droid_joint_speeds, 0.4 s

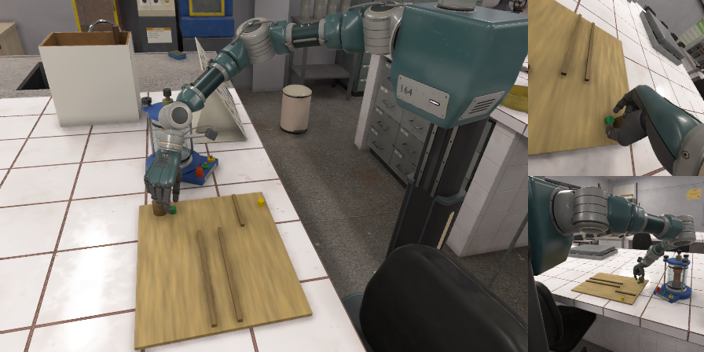R joints 71 55 -99 73 116 -34 -50, 591 -267 41, -1 0 -100, 65 76 -1, 17, tips 15 24 124, 15 69 125, 7 44 74, -10 40 66, -22 39 59. Torso joints 817. Base. Camera 785 511 644, -43 -72 -55, -87 49 4

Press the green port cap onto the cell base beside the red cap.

[-0.06, -0.03, 0.03, -0.05, 0.02, 0.02, -0.05, 0.82, 0.000, 0.000, 0.000, 0.000, -0.004, 0.000, 0.000, 0.000, 0.000, 0.000, 0.000, 0.000, 0.000, 0.000, 0.000, 0.000, 0.000, 0.000, 0.000]
